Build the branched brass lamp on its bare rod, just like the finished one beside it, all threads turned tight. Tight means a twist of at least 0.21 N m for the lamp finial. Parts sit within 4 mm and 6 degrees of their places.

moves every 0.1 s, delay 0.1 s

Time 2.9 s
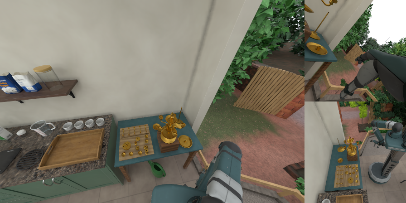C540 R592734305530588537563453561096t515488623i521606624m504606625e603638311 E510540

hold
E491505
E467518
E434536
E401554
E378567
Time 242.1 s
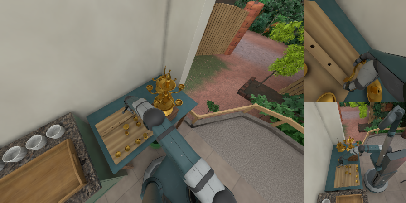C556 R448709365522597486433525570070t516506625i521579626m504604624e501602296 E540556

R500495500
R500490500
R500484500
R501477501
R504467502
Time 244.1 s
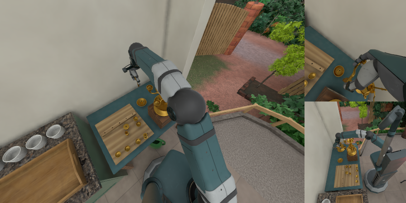C556 R474617378516597481450524583070t515506624i521579626m504604624e523558286 E540556

R509475504500502500500
R506485502
R503493501
hold
R501500500
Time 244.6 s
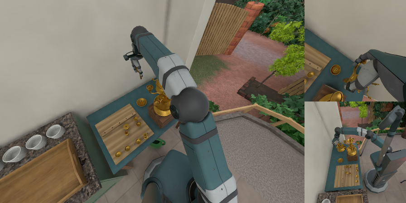C556 R477607380515597481452524585070t514506624i521579626m504604624e523559286 E540556

hold
B500500499
B503500492
Rt500518499 B509500479
R502500501 B516500464
B522499451
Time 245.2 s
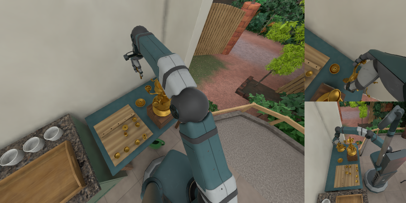C556 R478607380516597481452524585071t514506624i521579626m504604624e526559288 E540556

R502500501500501501500 B526499440
R502499500 B529498434
R501499500500500500500 B531498430
B532498429
B531498431
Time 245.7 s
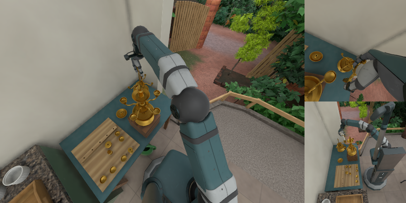C556 R478607380515597481453524585070t515506624i521579626m504603624e524558287 E540556

B528498436
B524499445
B519499458
R499499498 B513499470
R499499498 B507500484
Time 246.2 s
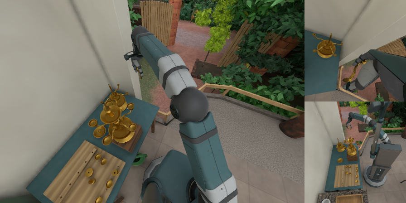C556 R478607380515597481453524585070t515506624i521579626m504603624e523559286 E540556

R498499498 B504500499
B507500511
B515500521
B523500531
R502500501 B530501540
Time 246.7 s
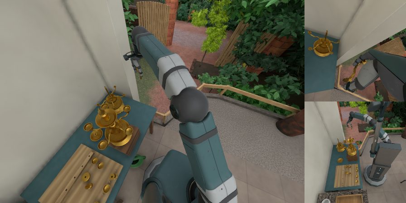C556 R478607380515597481453524585070t515506624i521579626m504603624e524559288 E540556

R499499500 B536501550
R498499499 B542502557
B547503563
B552503569
B555504572
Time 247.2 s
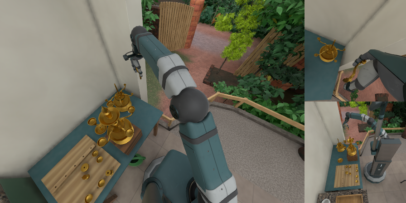C556 R477607379515597481453524585070t515506624i521579626m504603624e523559286 E540556

R499500500 B558504577
B560504579
B561504580
B560505581
B559505579
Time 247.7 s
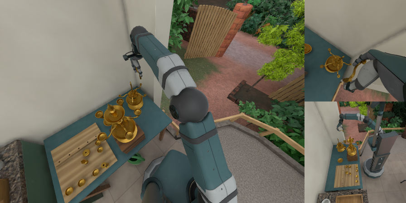C556 R477607379515597481453524585070t515506624i521579626m504603624e523559286 E540556

Rt501518499m500487502 B557504574
B554504569
B550504565
R499499499 B545503559
B540502550
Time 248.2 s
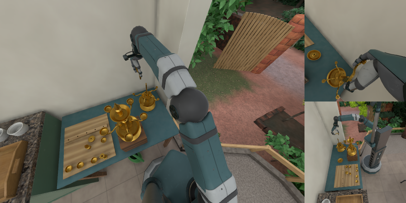C556 R477607379515597481453524585070t516506625i521579626m504603624e523559288 E540556

R501499500 B534502543
B527502535
B519501525
R500499499t498518499 B512501514
R502499499 B505501506
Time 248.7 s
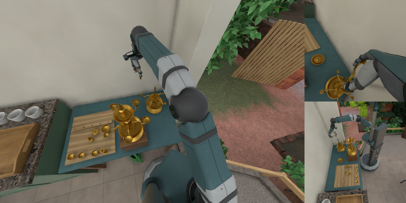C556 R477607379515597481453524585070t516506625i521579626m504603624e523559286 E540556

hold
hold
hold
hold
hold
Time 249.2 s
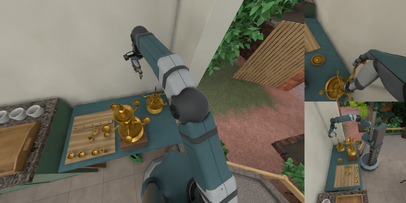C556 R478607379515597481453524585070t516506625i521579626m504603624e524558286 E540556

hold
R502504502 B500500500
R504510504500501500500
R508519508500502500500
R511528513500503500500
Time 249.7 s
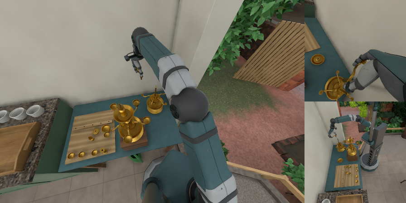C556 R478609380515597481453524585070t516506625i521579626m504603624e524559287 E540556

R515538517500503500500
R519545520500504500500t497518499m502488502
R521549521500504500500
R521551522501504500500
R521552522501504500500
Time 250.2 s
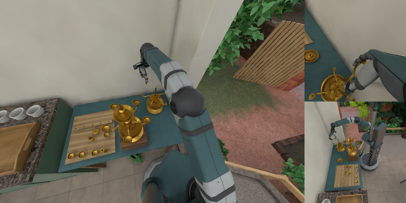C556 R488634391514597479460525588071t515506624i521579626m505603624e526569296 E540556

R522552520500505500500
R524551514500505500500
R525548507501504500500
R520541501501503500500
R514533499t500518499m500488502
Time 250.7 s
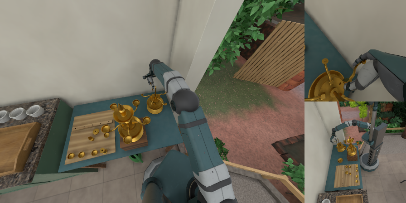C556 R499659398512597478466525591071t514506624i521579626m505604624e529579302 E540556

R507524499
R502515499
R501506500
Rm500487502
hold
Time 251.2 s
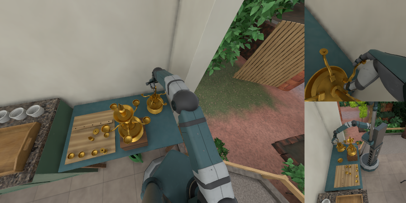C556 R503671398512597478468524591071t515506625i521579626m505604624e531582304 E540556

hold
hold
R500499499
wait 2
R500500500
R500502500500501500500
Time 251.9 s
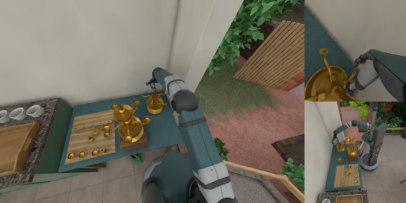C556 R503671398512597479468524592071t515506625i521579626m504604624e531582304 E540556

R501504500500502501500
R501504500
R501504500
R500504500
R500504500
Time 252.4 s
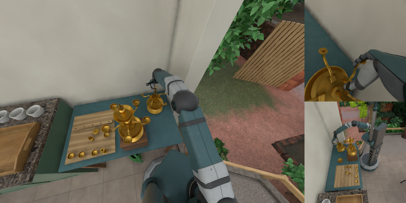C556 R503673398511597478469524592071t515506625i521579626m504604624e530583304 E540556

R500504500
R500505500
R500504500
R500502500
hold
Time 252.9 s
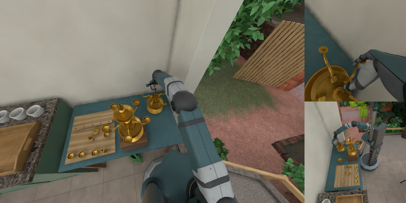C556 R503676398511597478469524592071t515506625i521579626m504603624e530584305 E540556

hold
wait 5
Rt500498500i500510500m500509499
Rt500497500m500510498
Rt500496500i500510500m500510498
Ri500510499m501510497
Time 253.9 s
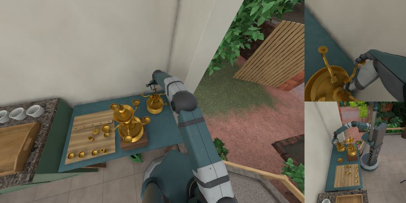C556 R503676398511597478469524592082t515504625i521589626m504613623e530584305 E540556

R501500499t501497500i500510499m500507499
Ri501510498
Rt501498499i501510497m500502500
Rt501499499i501510497
Rt501500499i500509497m500501500
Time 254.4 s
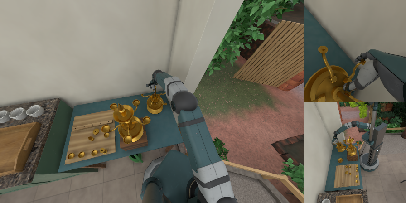C556 R503676398511597478469524592094t515504624i522605623m504620622e530584305 E540556

hold
R500500500i500504499
Rt501500501
Rt500501501i500503499
Rt500502501i500504498
R500497500t499502501
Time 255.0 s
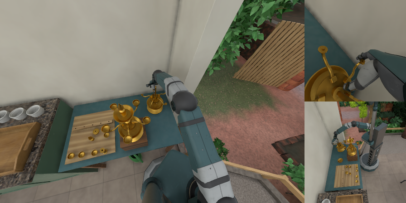C556 R503676398511597478469524592096t516505625i522614620m504621622e530584305 E540556

R501495501t498501501
R502494505t498500500
R504495510500501500500t498499500
R506499515t500498499
R506503519500502500500t501499499
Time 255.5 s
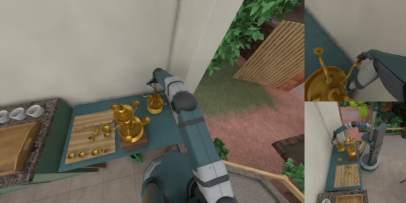C556 R504674401511597478470524592096t514505625i522616619m504621622e531586305 E540556

R504508516
R501512510t501500500
R497511505
R494508502500499500500
R493505500m500501501
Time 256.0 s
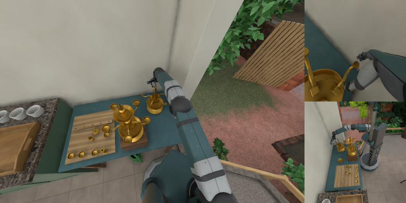C556 R504679407510597478471524593096t515504624i522616619m504621622e531601309 E540556

R494502500500499500500
R497500500
Rt502501500
Rt503501500
hold
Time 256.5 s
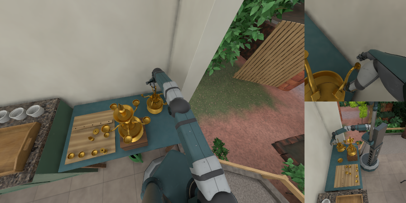C556 R502679407511597478470524592096t515504624i522616619m504622623e530602309 E540556

Rt503502500
Rt501502500
hold
Rt498501500
Rt498499500
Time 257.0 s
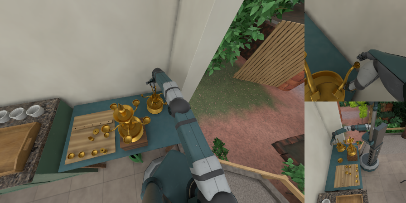C556 R502679407511597478470524592096t516506624i522616619m504622623e530602309 E540556

Rt498498500
Rt500498500
Rt501499500
hold
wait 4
R502494500
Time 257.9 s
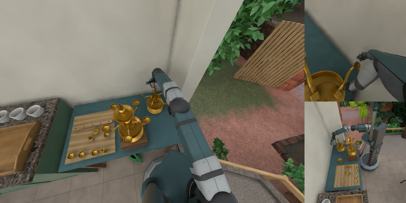C556 R502679407511597478470524592096t514504624i522616619m504622623e530602309 E540556

R503488500
R505481500
R508475499501501500500
R512472492501500500500
R517472482502499499500
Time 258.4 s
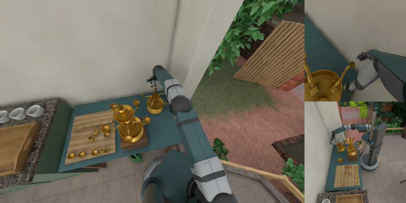C556 R505672407511597478471524593096t515504624i522616619m504622623e531596308 E540556

R523472470503497498500
R527473461504496498500
R530474456504496497500
R531475454504496497500
R531476453503496497500
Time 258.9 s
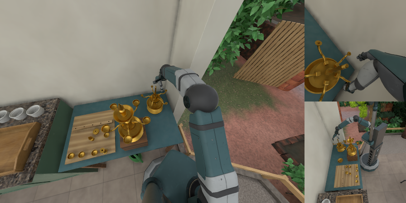C556 R518655388515598487466518592096t515504624i522616619m504622623e539557290 E540556

R532476453503497496500
R532476454503497496500
R533477455503498496500
R535477456503499496500
R537476457504500496500
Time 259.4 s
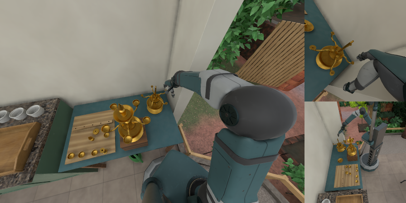C556 R534643366521598495462513592096t515504624i522616619m504622623e546540270 E540556

R539476459504502497500
R541476461503504497500
R544476466502505497500
R548476470503507497500
R552476476503509497500
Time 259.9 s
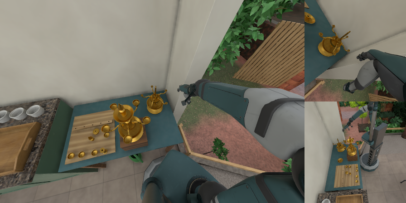C556 R554630345527596502467507594096t515504624i522616619m504622623e551530243 E540556

R555476480503511497500
R556477485502512497500
R554478488502511497500
R547481490502510497500
R539484492502508498500
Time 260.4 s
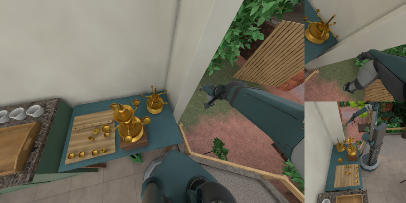C556 R583617334532595503488501599096t515504624i522616619m504622623e550528226 E540556

R529489495501506498500
R519494497500504499500
R510497498
hold
hold
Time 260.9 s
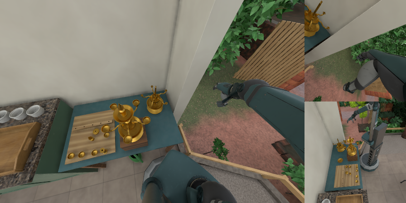C556 R593613331534594501495500600096t515504624i522616619m504622623e550528226 E540556

hold
B499500499
B495500493
B487500481
B477501467
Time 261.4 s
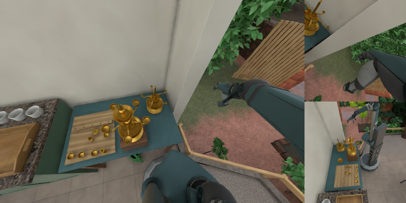C556 R593613331534594501495501600096t515504624i522616619m504622623e550528226 E540556

R500499498 B468501454
B460502445
R500500499 B454503436
B450503430
B448503428
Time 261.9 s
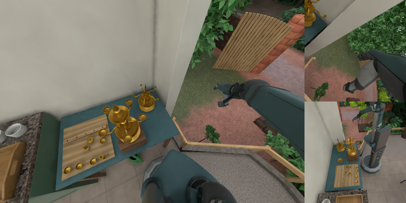C556 R594613331534594501496501600096t515504624i522616619m504622623e550528226 E540556

B448504427
R500500500 B449504427
B451503433
B456503440
B463502448
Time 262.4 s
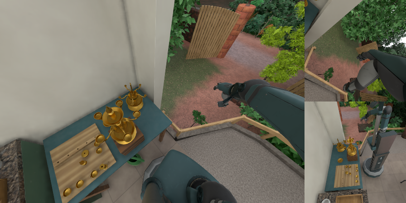C556 R594612331534594501496500600096t515504624i522616619m504622623e551528228 E540556

B471502460
B480501473
R500500501 B489501486
B495501498
B494501508
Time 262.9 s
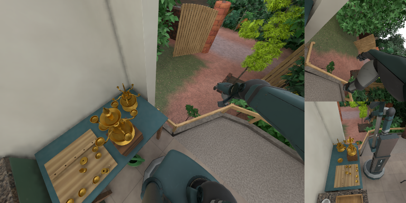C556 R594612331534594501495500600096t515504624i522616619m504622623e550528226 E540556

R500500501 B488500520
B480500532
R497499498 B473500543
B466499553
B461498563
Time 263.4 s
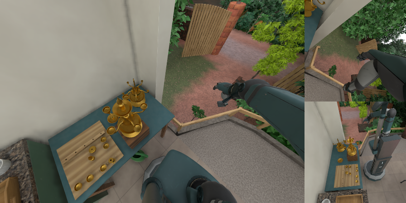C556 R593613331534594501495500600096t515504624i522616619m504622623e551528227 E540556

R499499499 B457498569
B453497574
R500500500 B450496580
B448496582
B447496581
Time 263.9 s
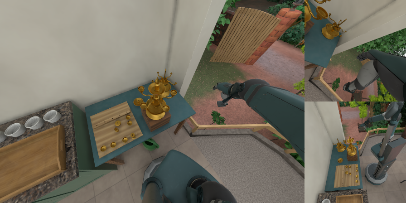C556 R593613331534594501495500600096t515504624i522616619m504622623e552528228 E540556

B447495582
B449495580
B451496574
B454496568
B458496563
